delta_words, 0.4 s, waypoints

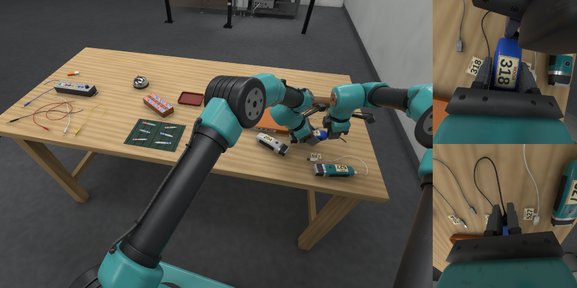R 459 639 604, 18 98 5, -5 6 -100, 12. L 389 664 616, 75 65 -5, -5 -1 -100, 47. Camera 718, 0 76 66, 100 0 0

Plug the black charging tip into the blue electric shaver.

R right 1 open 18 L right 1 tipaway 0 close 16
